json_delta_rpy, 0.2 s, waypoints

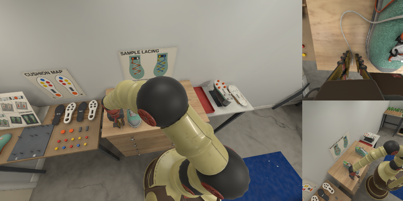R 403 348 970, 0 0 -100, 10 -100 0, 18. Camera 43 190 1731, 57 -10 -82, -16 -99 1

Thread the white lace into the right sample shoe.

{"arm": {"position": {"x": -0.5, "y": -0.7, "z": -3.3}, "rotation": {"roll": -0.1, "pitch": 0.0, "yaw": 0.0}, "grip": 0.07}}
